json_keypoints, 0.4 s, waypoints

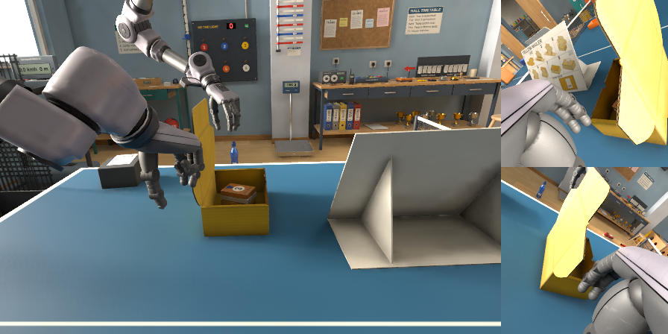R 162 -273 192, 4 11 -99, 33 94 12, 57, tips 15 11 124, 24 83 126, 5 82 125, -11 40 66, -27 38 59. L 163 200 195, 9 -7 -99, -75 66 -11, 57, tips 15 -10 125, 24 -82 125, 5 -83 126, -11 -40 66, -27 -37 59. Base. Camera 347 -724 401, -11 93 -35, 99 10 -4
{"right": {"points": [157.1, -286.2, 311.4, 149.5, -308.9, 187.7, 174.6, -237.0, 196.8], "thumb": [14.9, 10.8, 124.5], "index": [23.7, 82.6, 125.6], "middle": [5.0, 82.3, 125.5], "ring": [-11.3, 40.1, 66.0], "little": [-27.1, 37.7, 59.5]}, "left": {"points": [152.8, 207.7, 314.2, 134.3, 225.0, 190.7, 192.2, 174.2, 199.2], "thumb": [14.6, -9.8, 124.6], "index": [23.7, -81.9, 125.4], "middle": [5.0, -82.7, 125.7], "ring": [-11.3, -39.6, 65.9], "little": [-27.0, -37.4, 59.1]}, "base": [0.0, 0.0, 0.000]}

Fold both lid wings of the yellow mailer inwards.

{"right": {"points": [200.0, -232.8, 312.7, 193.3, -245.4, 190.3, 223.4, -198.6, 196.7], "thumb": [14.9, 19.5, 124.5], "index": [22.1, 71.2, 125.7], "middle": [5.0, 71.0, 125.5], "ring": [-11.4, 39.8, 66.3]}, "left": {"points": [126.3, 196.2, 313.1, 114.9, 205.6, 190.7, 160.2, 173.1, 196.9], "thumb": [14.6, -19.0, 124.6], "index": [23.1, -70.4, 125.4], "middle": [5.0, -70.9, 125.7], "ring": [-11.5, -40.4, 65.3], "little": [-27.3, -37.3, 59.2]}, "base": [0.2, -0.1, 0.000]}
